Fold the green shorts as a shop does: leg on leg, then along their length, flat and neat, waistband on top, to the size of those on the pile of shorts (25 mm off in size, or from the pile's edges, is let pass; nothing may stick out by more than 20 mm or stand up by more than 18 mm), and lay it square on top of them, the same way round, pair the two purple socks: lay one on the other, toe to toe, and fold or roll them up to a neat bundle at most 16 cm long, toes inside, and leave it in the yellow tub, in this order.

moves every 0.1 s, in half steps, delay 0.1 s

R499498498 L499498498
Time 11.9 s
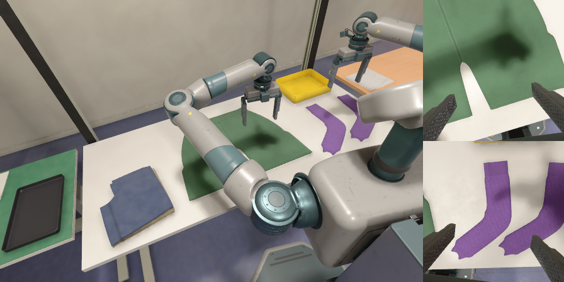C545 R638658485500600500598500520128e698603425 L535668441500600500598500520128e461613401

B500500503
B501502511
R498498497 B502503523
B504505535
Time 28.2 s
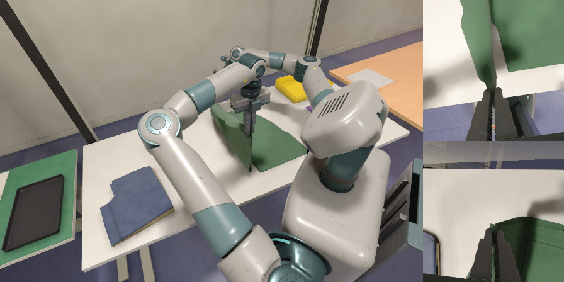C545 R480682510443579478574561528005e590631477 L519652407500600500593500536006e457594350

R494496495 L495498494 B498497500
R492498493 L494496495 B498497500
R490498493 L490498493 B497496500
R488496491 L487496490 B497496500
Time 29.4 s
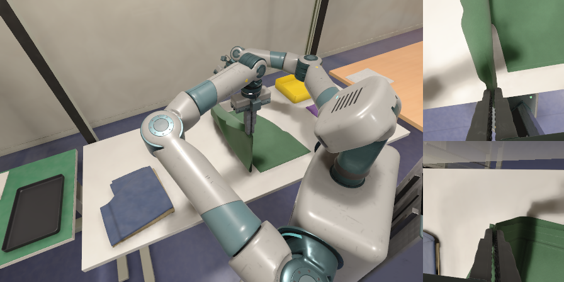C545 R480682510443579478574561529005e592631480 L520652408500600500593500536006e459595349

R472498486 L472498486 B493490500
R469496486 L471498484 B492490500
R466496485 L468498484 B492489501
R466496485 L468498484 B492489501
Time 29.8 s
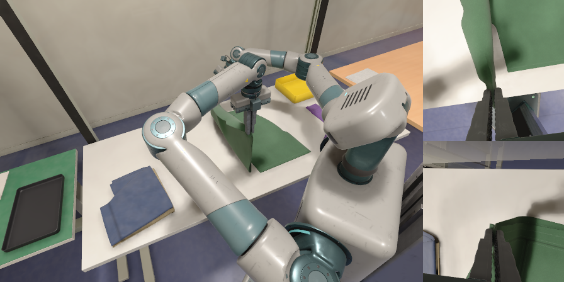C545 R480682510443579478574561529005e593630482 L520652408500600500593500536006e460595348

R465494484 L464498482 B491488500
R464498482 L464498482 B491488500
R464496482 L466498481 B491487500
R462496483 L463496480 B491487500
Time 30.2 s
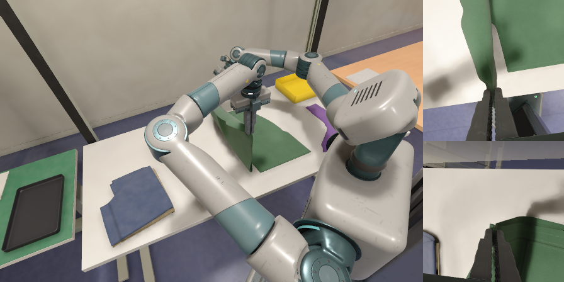C545 R480682510443579478574561529005e594630484 L520652408500600500593500537006e462596346

R460498483 L461498482 B490487500
R461496482 L458498481 B490487500
R460496480 L459498478 B489486500
R458496481 L459498478 B489486500
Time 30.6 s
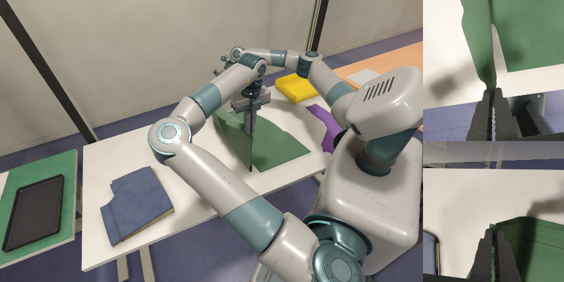C545 R480682510443579478574561529005e595630486 L520652408500600500593500537006e464597344

R458496481 L459498478 B489486501
R456496481 L457498480 B490486500
R454496479 L454498479 B490486500
R454496479 L456498481 B489485500
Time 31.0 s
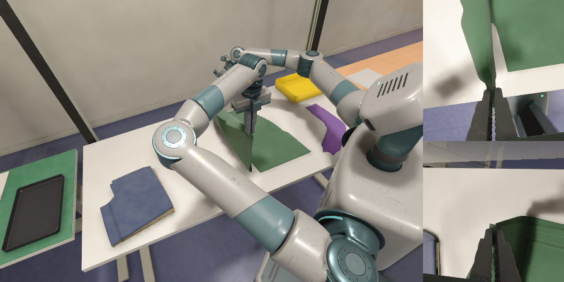C545 R480682510443579478574561529005e596630487 L520652407500600500593500537006e467598342

R457496480 L457496480 B489485501
R457496480 L459496478 B489485500
R457496480 L457496480e480504470 B489486500
R454498479 L454498479e480506470 B489486500
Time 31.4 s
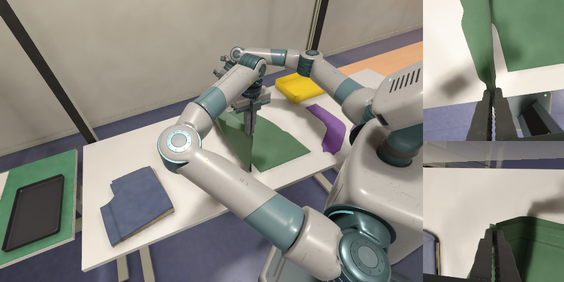C545 R480682510443579478574561529005e597630489 L520652407500600500593500537006e471599339

R456496481 L454498479e480502467 B489486500
R456496481 L456498478e481508472 B489485500
R458496481 L457498480e480510470 B489485501
R457496480 L459498478e481510472 B490486501
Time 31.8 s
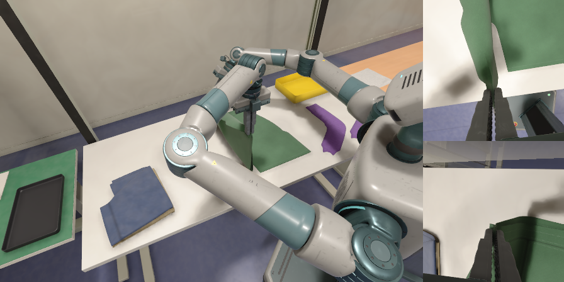C545 R480682509443579478574561529005e597630490 L519652407500600500593500537006e474599337

R458498481 L457498480 B490486500
R456498478 L457498480 B490486500
R460498480 L460498480 B490486500
R461496482 L461498482 B490487500
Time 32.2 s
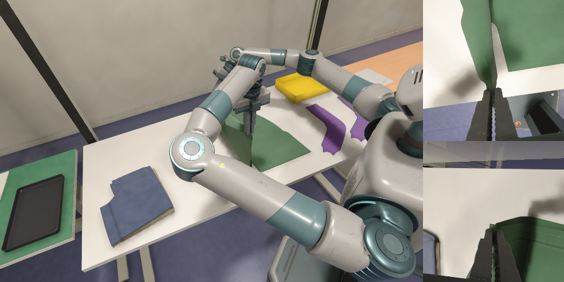C545 R479682509443579477574561529005e596630490 L519652407500600500593500537006e479601334

R462496483 L463498480 B490487500
R461496482 L463498480 B490488500
R463496480 L463498480 B491488500
R464496482 L464498482 B491488500
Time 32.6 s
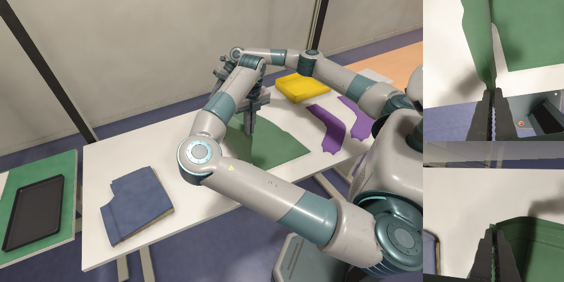C545 R480682509443579477574561529005e596630489 L519652407500600500593500537006e483602332

R465496484 L464498482 B492489500
R466498485 L468496484 B492489500
R468496484 L468496484 B492490500
R471498484 L469496486 B492490501
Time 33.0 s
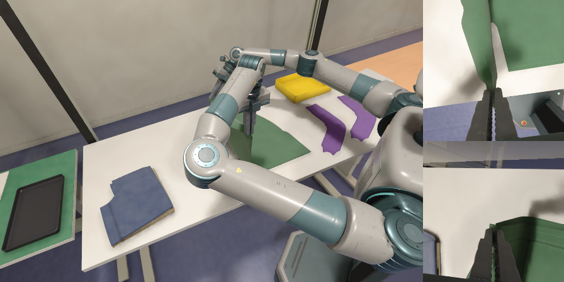C545 R479682509443579477574561529005e596630488 L519652407500600500593500537006e486603331

R474496485 L471498484 B493491500
R474496485 L474498485 B494491500
R475498486 L475498486 B494492500
R476498488 L478498487 B494492501
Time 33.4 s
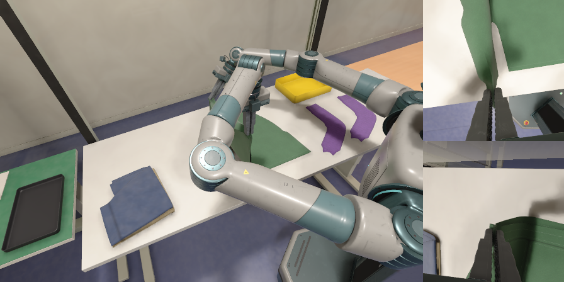C545 R479682509443579478574561529005e595630487 L519652407500600500593500537006e489604329

R479496488 L478498487 B495493500
R482496489 L480498487 B495493500
R484496489 L482498489 B495494500
R484498489 L484498489 B496495500
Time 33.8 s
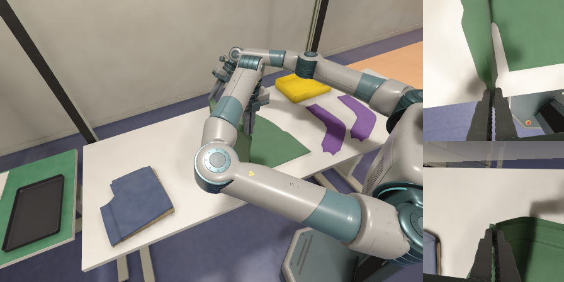C545 R479682509443579477574561529005e594630485 L518652407500600500593500537006e491604328

R487496490 L488496491 B497496500
R488496491 L488498491 B497496500
R491498492 L490498493 B498496500
R495496494 L492498493 B498497500
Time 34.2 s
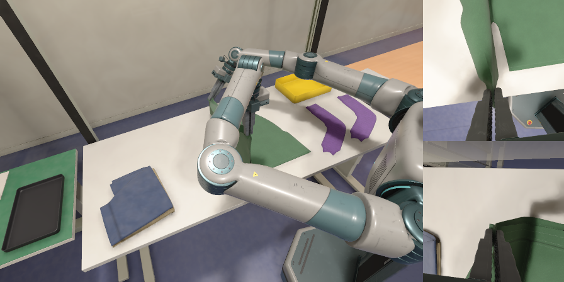C545 R478682508443579477574561529005e593630484 L518652406500600500593500537006e493604328

R496496495
hold
hold
L499498496
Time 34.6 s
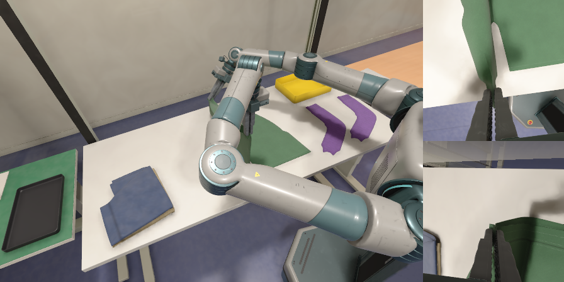C545 R478682508443579477574561529005e592630483 L518652406500600500593500537006e494605327

hold
hold
hold
hold
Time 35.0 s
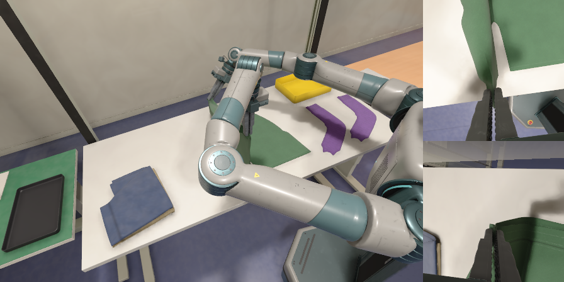C545 R478682508443579478574561529005e592630483 L518652406500600500593500537006e494605327

R504498495
hold
hold
hold
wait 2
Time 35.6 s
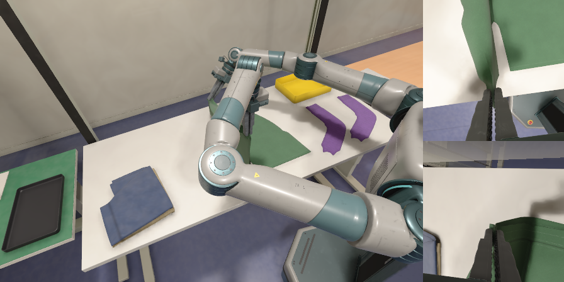C545 R478682508443579478574561529005e592630483 L518652406500600500593500537006e494605327

hold
R503496498
R506496498 L507498500e502496503
R510496500 L512498503e506486508
R517496502 L523498508e510474510
R525496506 L532496513e511476514
R533498510500500503500 L543498518e512482523
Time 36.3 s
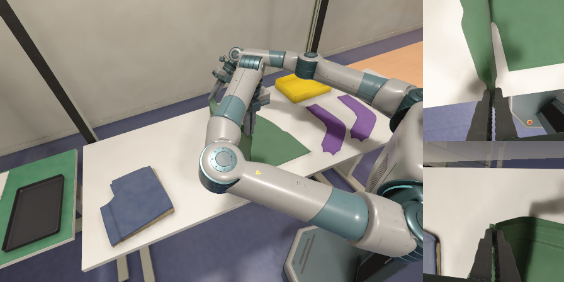C545 R479682509443579478574561529005e594630484 L520652407500600500593500537006e495603328

R538500511 L554500522
R544500515498500504500 L565500526
R546500515 L573502530500502500500
R548502517 L577504532
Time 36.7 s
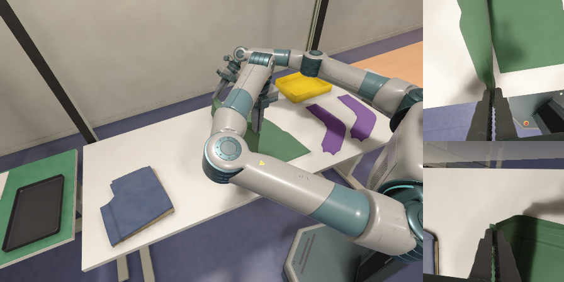C545 R485683511442578478573562529005e600630489 L528653411500600500593500537006e497600332

R548504517498500504500 L580510533500502503500
R546508515 L581516532498500504500
R545512514498500504500 L580522530498500507500
R542514513498500504500 L579528528498500507500
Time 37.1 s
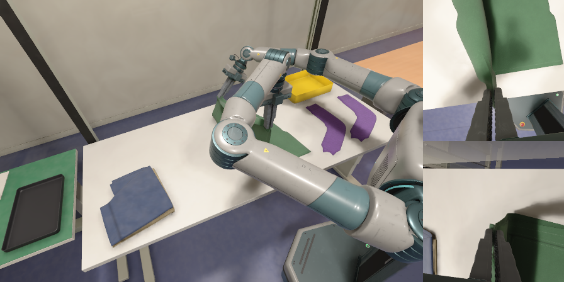C545 R492684514441577477572564528005e609632494 L540654417498600499593502536006e501599342

R541516514 L576532528498500507500
R540518513498500504500 L575536526498500507500e538502564
R538520511 L572540526498500507500
R538524511498500504500 L569544526498500507500
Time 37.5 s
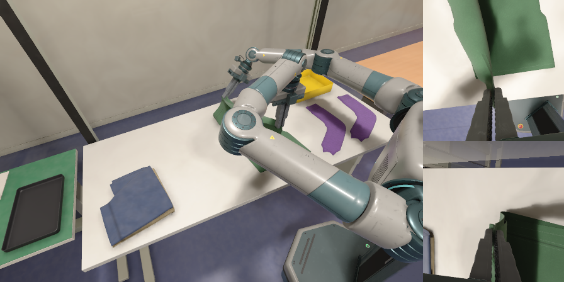C545 R498687517439576476571565528005e617634497 L553660421494600497593507536006e507598352

R536524511499500506500 L568548524498500507500
R534526512 L565552524498500507500
R532528509498500504500 L564558522498500507500
R530530510498500504500 L560560520498502507500
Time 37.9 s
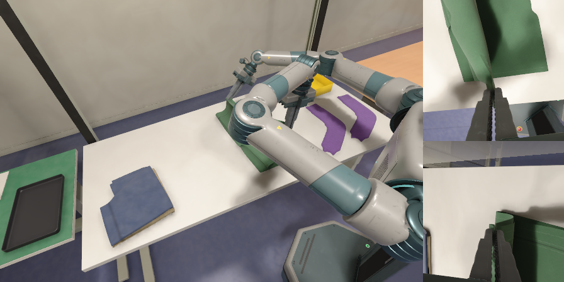C545 R505692519438574476569567527005e625639500 L564669426489599495592512536006e516601365

R529532508498500504500 L557562520498502507500
R528534507 L553566518498500507500
R526534508499500506500 L550568517499500508500
R525538506 L546572515499500508500
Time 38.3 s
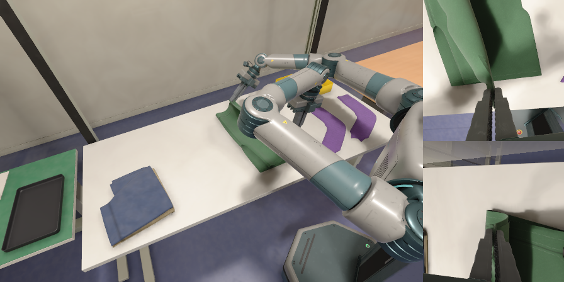C545 R508697521436573475568568526005e628641501 L572678429486599494592515536006e521604372

R523538508499500506500 L544572515499500508500
R521538504 L540576513498500507500
R517536502498500504500 L534578512498500507500e537560542
R514534502 L530578510498500507500
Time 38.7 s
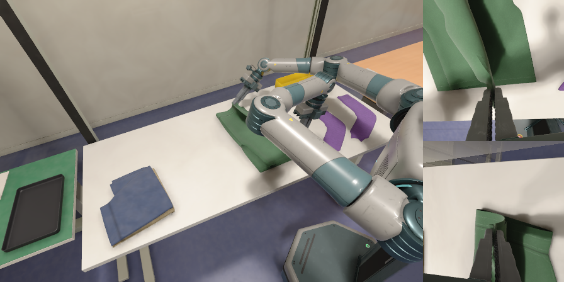C545 R512704522435571474566570526005e632646501 L579690432481598492591520536006e528610380

R512530503 L526580508498500507500
R511526502 L522574506499500506500
R508522501 L518568504499500506500
R507518500 L514558502
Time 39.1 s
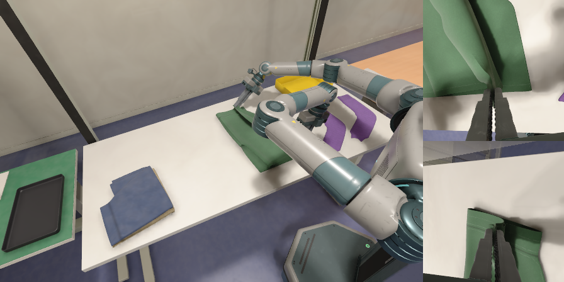C545 R514709523434571474566571526005e634649501 L583705434478597491590524535006e535621386

R504514499500502500500 L510548500500502503500
R503510498 L507536500500500503500
L504524499
R500502497 L503514498
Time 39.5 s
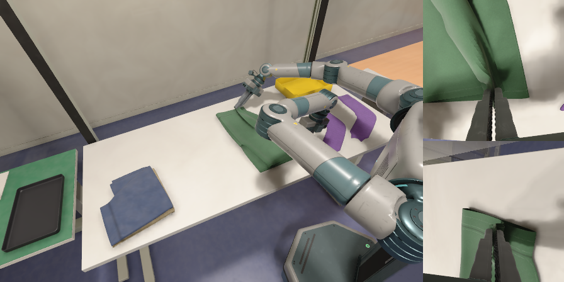C545 R515712523434571474566571525005e634651501 L584711434476597491590526535006e537624388

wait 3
R500496497
hold
R500494497 L499494496
R499492498 L496488495
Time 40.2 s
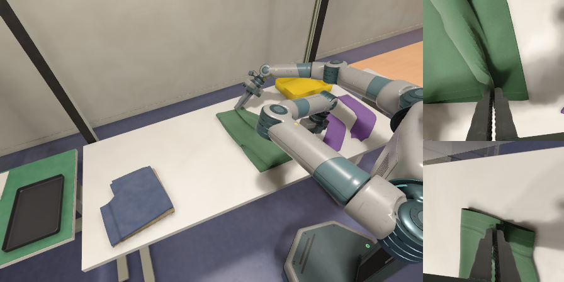C545 R515712523434571474566571525005e634651501 L584712434476597491590526535006e537625388

R498488497 L490478493502500499500
R494482495502500499500 L484466489500500497500
R491476492 L475452486502500496500
R487470490 L467438482502500493500
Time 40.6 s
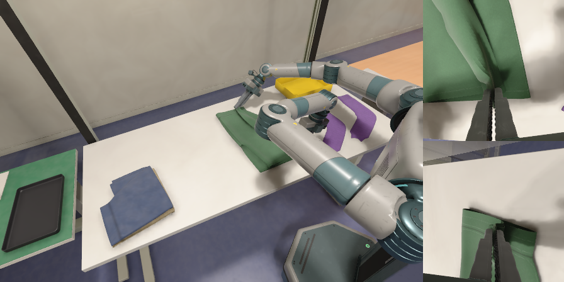C545 R514711523434571474566571525005e633650501 L583710434476597491590525535006e536624387

R484468489502500496500 L459426478502500493500
R482464489 L454422475502500493500
R479462488502500496500 L451420474502500493500
R477460490 L448420474503500490500
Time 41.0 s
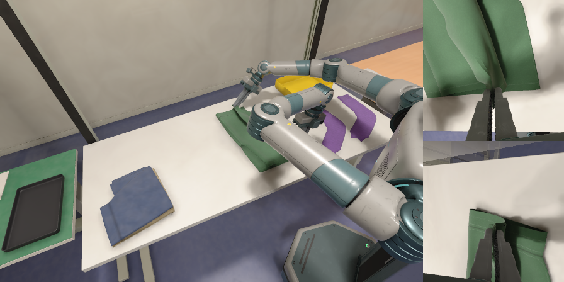C545 R512707522435572475567569526005e631647501 L577700431480598493591521535006e528617381

R476458488503500498500e465470496 L445422474503500490500
R473460488502500496500e466472491 L442422473503500490500
R470460483 L440424470502500493500
R468460481502500496500 L437426470502500493500
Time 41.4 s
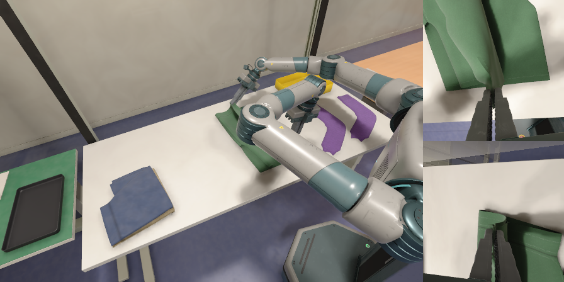C545 R508701521437573475568568527005e628643500 L569688428485599494592516536006e519611372

R467458482 L437428470502500493500
R464460482502502496500 L436430468502500493500
R461460482502502496500 L433432468502500493500
R462462479 L430434467502500493500
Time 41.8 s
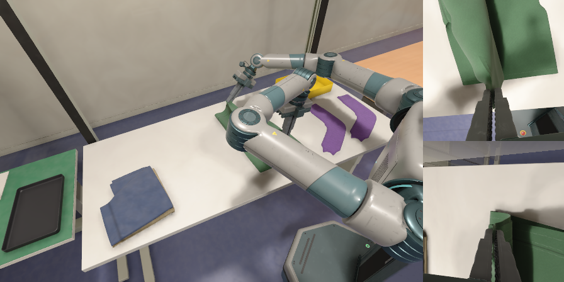C545 R502694518438575476570566527005e620638498 L557675423490599496593511536006e509605358

R460464480502500496500 L430438467502500493500
R460466480 L428440467502500493500
R460468480502500496500 L428442467502500493500
R460468480 L425444464502500493500
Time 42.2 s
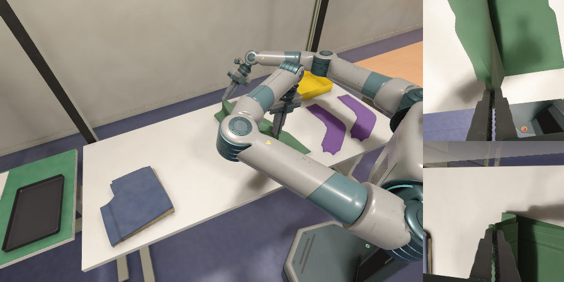C545 R496690516440576476571564528005e615636496 L547666419493600498593507536006e504603350

R460470480503500498500 L426446465502500493500
R460474477503500498500 L425450464502500493500
R463476480 L430456467
R467478482 L437462470502500496500
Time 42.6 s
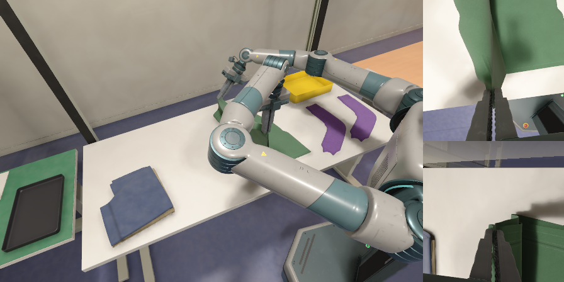C545 R489685513441578477572563528005e607633493 L535658414497600499593503536006e499601339

R474482485502502499500 L449472476
R482486489 L464478482500500497500
R488490491 L478486487e495496484
R495494494502500499500 L490492493502500499500
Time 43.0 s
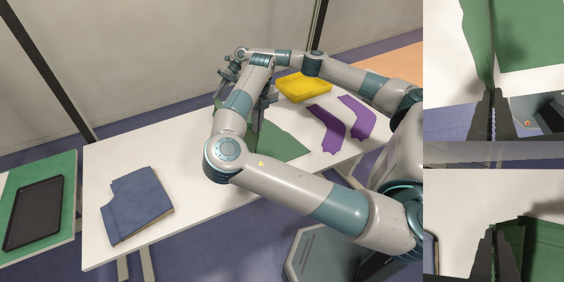C545 R484683511442578478573562528005e601631489 L526653410499600500593501536006e497601332

hold
hold
R502496496500500500500
hold
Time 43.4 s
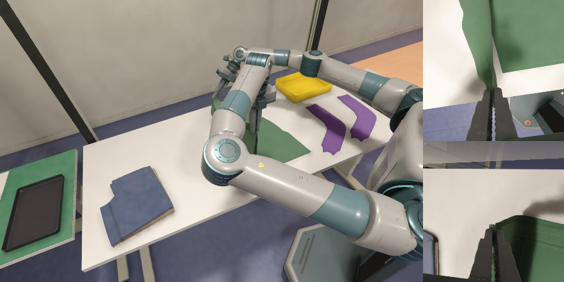C545 R483683511442579478573562529005e600630489 L525652410500600500593500536006e496600331

hold
hold
L502496496
hold
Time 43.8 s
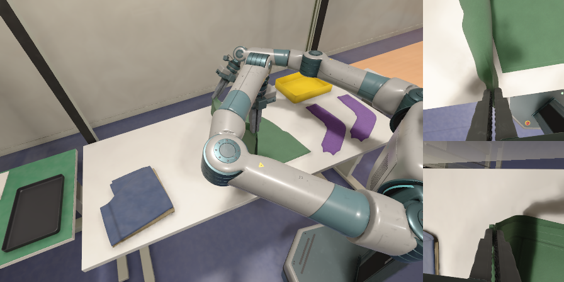C545 R483682511442579478573562528005e600630488 L525652410500600500593500536006e496600331

hold
R503498498 L503498498
R507498500 L507500500
R511500502 L517504502
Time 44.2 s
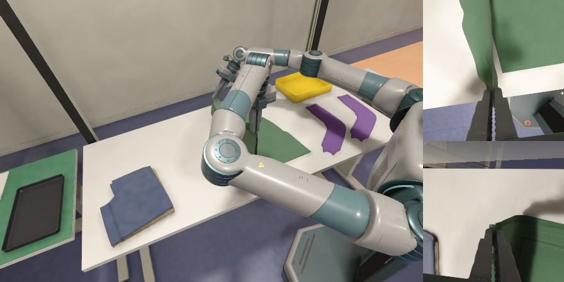C545 R483682511442579478573562528005e600630488 L525652410500600500593500536006e496600331

R517500502500500503500 L525508506
R522502506 L533514510
R526504508498500504500 L541518514
R529510508 L548526517500500503500
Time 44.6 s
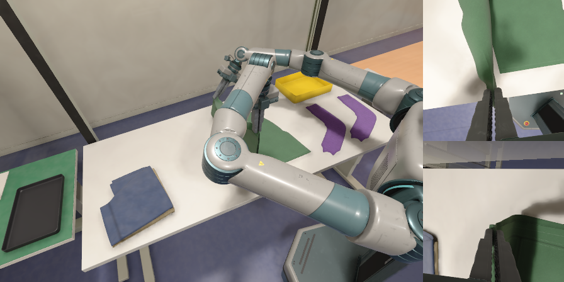C545 R485683511442578478573562528005e603631490 L528653411500600500593500536006e497600333

R532514509498500504500 L550534517498500504500
R532518509 L552540519499500506500
R532520509 L554544519498500507500
R532522509500500503500 L554544519
